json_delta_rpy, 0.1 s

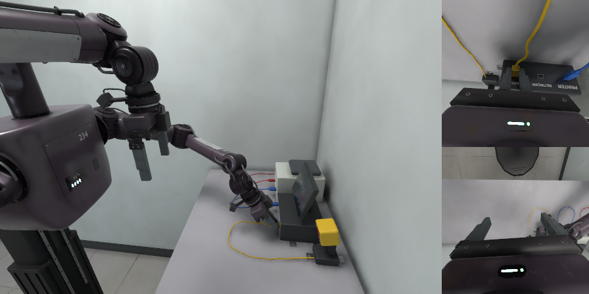R 373 -52 1265, 0 0 -100, 0 100 0, 110. L 683 149 891, 57 -5 -82, 9 100 0, 15. Base. Camera 572 -473 1479, -10 91 -40, 99 8 -7

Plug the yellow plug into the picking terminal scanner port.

{"right": {"position": {"x": -0.4, "y": -0.1, "z": 0.1}}, "left": {"grip": 0.32}, "base": {"forward": -0.3, "left": 0.0, "turn_left": 0.0}}
